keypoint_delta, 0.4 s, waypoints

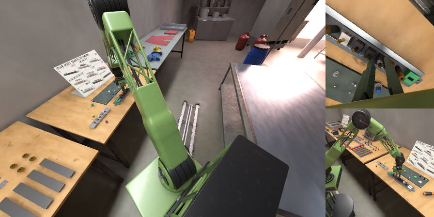R -361 642 802, 0 100 0, 53 0 -85, 22. Base. Camera 676, 0 74 68, 100 0 0

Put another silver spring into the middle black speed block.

R474470522494499494507499504
